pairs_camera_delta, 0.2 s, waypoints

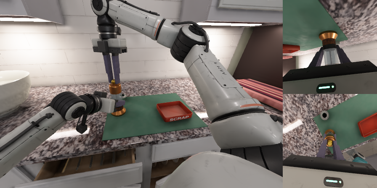R -123 -63 457, 0 88 48, 92 19 -35, 24. L -122 40 516, 26 4 97, -96 -14 26, 52. Base. Head -46 29. Camera 350, 0 -88 -48

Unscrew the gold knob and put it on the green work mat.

R: rotation rx=+0.0 ry=-25.8 rz=-14.3 grip=-24 | L: position x=+0 y=+0 z=+0 rotation rx=+0.0 ry=+0.0 rz=-0.1 grip=-12 | base forward=+0 left=+0 turn_left=+0.0
